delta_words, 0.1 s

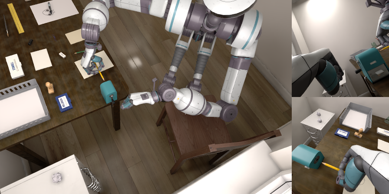R -178 1068 720, 49 87 -4, -79 43 -44, 0, tips 25 44 133, 28 65 136, 9 55 84. L -19 1061 487, -66 73 -19, 65 67 35, 0, tips 29 -54 100, 26 -60 154, 8 -54 93. Camera 1147, 9 88 46, 100 -10 0

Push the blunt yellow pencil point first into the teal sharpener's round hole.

R right 3 up 1 near 11 tipnear 1 open 1t500502499i501497498m500500500 L right 0t500499500i500501500m500500501
